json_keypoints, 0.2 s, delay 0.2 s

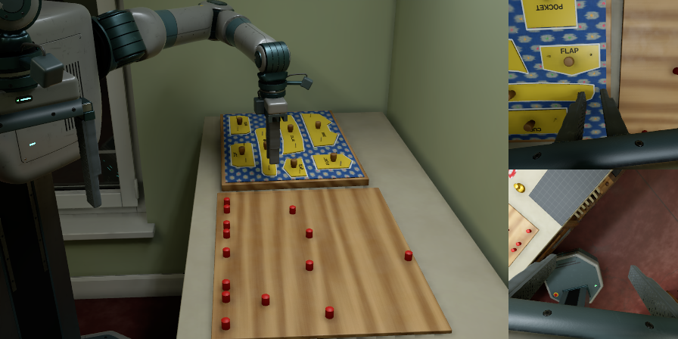R 433 -302 331, 0 0 -100, -38 -93 0, 128. L 328 491 77, -1 1 -100, 64 -77 -1, 25. Base. Camera 982 -707 677, -46 78 -42, 86 50 -2
{"right": {"points": [432.7, -301.3, 450.8, 460.9, -233.3, 330.6, 404.7, -370.3, 331.0]}, "left": {"points": [328.4, 489.8, 197.2, 342.2, 473.8, 76.9, 313.0, 508.6, 77.5]}, "base": [0.0, 0.0, 0.000]}

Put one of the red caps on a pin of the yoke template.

{"right": {"points": [432.9, -302.2, 450.5, 461.0, -233.8, 330.5, 404.9, -370.7, 330.5]}, "left": {"points": [427.5, 388.7, 191.0, 442.9, 371.7, 71.1, 412.0, 405.0, 71.0]}, "base": [0.0, -0.1, 0.000]}
